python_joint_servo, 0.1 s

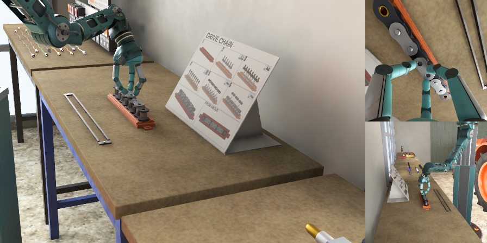R joints 30 35 64 -41 -100 -93, 462 -304 77, -1 1 -100, 56 83 0, 35, tips 0 -33 151, 8 5 151, -30 17 152. Torso joints 743. Base. Camera -1065 -529 551, 94 2 -35, 4 -100 4
arm.servo_j([0.528, 0.617, 1.117, -0.707, -1.749, -1.629])
arm.gripper.move(0.035)
arm.move_thumb(0.000, -0.033, 0.151)
arm.move_index(0.008, 0.005, 0.151)
arm.move_middle(-0.030, 0.017, 0.152)
torso.move(0.743)
base.move(0.000, 0.000, 0.000)

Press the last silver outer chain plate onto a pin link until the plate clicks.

arm.servo_j([0.527, 0.615, 1.108, -0.706, -1.741, -1.621])
arm.gripper.move(0.020)
arm.move_thumb(0.000, -0.025, 0.149)
arm.move_index(-0.006, -0.003, 0.142)
arm.move_middle(-0.015, 0.009, 0.146)
